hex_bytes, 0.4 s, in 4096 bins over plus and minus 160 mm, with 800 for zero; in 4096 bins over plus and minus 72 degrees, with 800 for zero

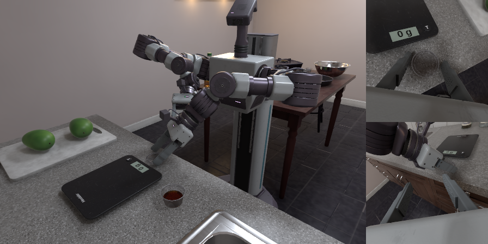R -3 348 767, -9 37 -92, -100 0 10, 72. L -98 407 654, -69 71 -13, -19 0 98, 72. Camera 419, -1 41 91, 100 3 0

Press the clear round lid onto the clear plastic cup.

8007FF8018008008004F07F98027FF7FE8017F36EE
